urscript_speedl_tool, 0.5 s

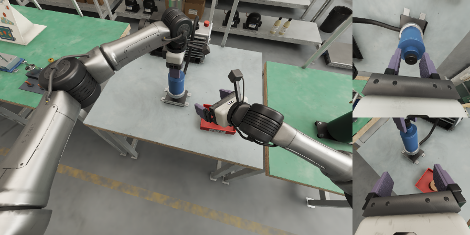R 115 409 274, -47 54 70, 83 0 56, 94. L 1 436 445, 0 100 0, -22 0 -98, 44. Camera 620, 0 88 47, 100 0 0

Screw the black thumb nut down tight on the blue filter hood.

speedl(in_tool([0.000, 0.000, 0.000, 0.00, 0.00, 0.00]), a=5) # right
rq_move(1) # right
speedl(in_tool([-0.024, 0.027, -0.080, 0.24, 0.14, 0.00]), a=5) # left
rq_move(0) # left
